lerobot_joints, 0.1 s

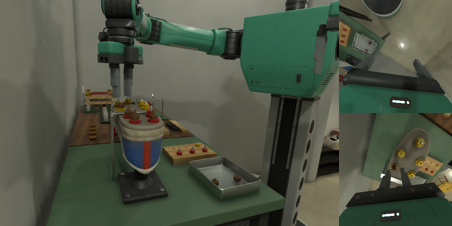R joints 96 30 -95 75 -85 89 124, 707 -181 217, 0 1 -100, -98 -19 0, 28. L joints 116 56 -102 121 107 -91 63, 474 253 295, -1 0 -100, 0 100 0, 110. Torso joints 637. Camera 1001 299 286, -68 -70 -21, -72 69 4
{"right_j1.pos": 95.8, "right_j2.pos": 29.8, "right_j3.pos": -94.9, "right_j4.pos": 75.0, "right_j5.pos": -84.6, "right_j6.pos": 88.8, "right_j7.pos": 124.1, "right_grip.pos": 26, "left_j1.pos": 115.6, "left_j2.pos": 56.5, "left_j3.pos": -102.4, "left_j4.pos": 121.1, "left_j5.pos": 106.7, "left_j6.pos": -90.8, "left_j7.pos": 63.2, "left_grip.pos": 100, "t1.pos": 636.7}

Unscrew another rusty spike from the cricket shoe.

{"right_j1.pos": 94.6, "right_j2.pos": 29.0, "right_j3.pos": -95.6, "right_j4.pos": 73.9, "right_j5.pos": -85.6, "right_j6.pos": 87.4, "right_j7.pos": 129.0, "right_grip.pos": 26, "left_j1.pos": 115.7, "left_j2.pos": 56.6, "left_j3.pos": -102.4, "left_j4.pos": 121.2, "left_j5.pos": 106.7, "left_j6.pos": -90.8, "left_j7.pos": 63.2, "left_grip.pos": 100, "t1.pos": 636.8}
